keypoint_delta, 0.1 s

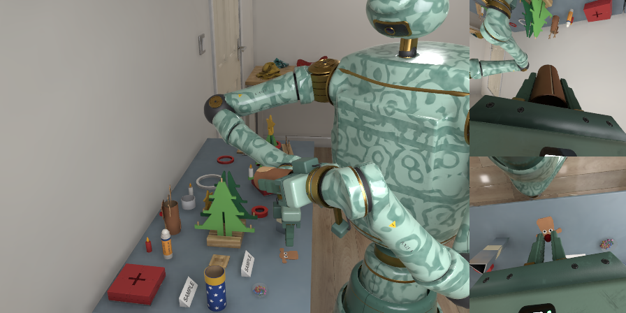R 125 677 959, -1 100 0, -5 0 -100, 14. L 64 365 712, -54 30 79, -82 1 -57, 45. Base. Camera 1484, -2 40 92, 100 4 0

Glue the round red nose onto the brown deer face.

R510520501500500496500500505 L500500500504500503496500498 B500500500
